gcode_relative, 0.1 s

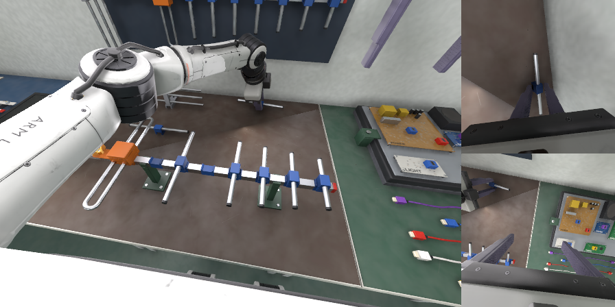R 550 -285 273, 0 0 -100, 0 -100 0, 128. L 721 -20 30, 46 -18 -87, 88 -5 48, 32. Base. Head 8 52. Camera 145 10 435, 61 9 -78, 14 -99 0

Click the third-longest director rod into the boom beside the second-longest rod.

T2 G91 G1 X0.0 Y0.0 Z0.0 A0.0 B0.0 C0.0 S0.0
